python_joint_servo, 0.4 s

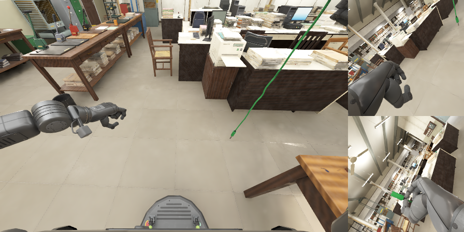R joints 71 58 -18 135 21 -93 142, 434 -323 628, 92 34 21, 34 -94 0, 0, tips 17 37 107, 19 52 108, 6 45 63, -10 43 56, -22 42 51. L joints 114 81 -121 128 70 -31 22, 419 242 209, 22 -15 -96, -79 56 -26, 7, tips 18 -31 106, 18 -63 108, 6 -43 74, -10 -40 66, -21 -39 60. Torso joints 319. Base. Head 0 46. Camera 82 0 611, 68 0 -73, 0 -100 0
right.servo_j([1.242, 1.014, -0.321, 2.362, 0.374, -1.620, 2.478])
right.gripper.move(0.000)
right.move_thumb(0.017, 0.037, 0.107)
right.move_index(0.019, 0.052, 0.108)
right.move_middle(0.006, 0.045, 0.063)
right.move_ring(-0.010, 0.043, 0.056)
right.move_little(-0.022, 0.042, 0.051)
left.servo_j([1.990, 1.419, -2.107, 2.240, 1.222, -0.539, 0.384])
left.gripper.move(0.007)
left.move_thumb(0.018, -0.031, 0.106)
left.move_index(0.018, -0.063, 0.108)
left.move_middle(0.006, -0.043, 0.074)
left.move_ring(-0.010, -0.040, 0.066)
left.move_little(-0.021, -0.039, 0.060)
torso.move(0.319)
base.move(0.000, 0.000, 0.000)
head.move(0.001, 0.800)

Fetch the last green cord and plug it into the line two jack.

right.servo_j([1.242, 1.013, -0.322, 2.361, 0.373, -1.619, 2.477])
right.move_thumb(0.018, 0.044, 0.103)
right.move_index(0.020, 0.045, 0.104)
right.move_ring(-0.010, 0.043, 0.055)
left.servo_j([1.989, 1.417, -2.107, 2.238, 1.222, -0.538, 0.383])
left.move_little(-0.021, -0.039, 0.059)
base.move(0.006, 0.000, -0.008)
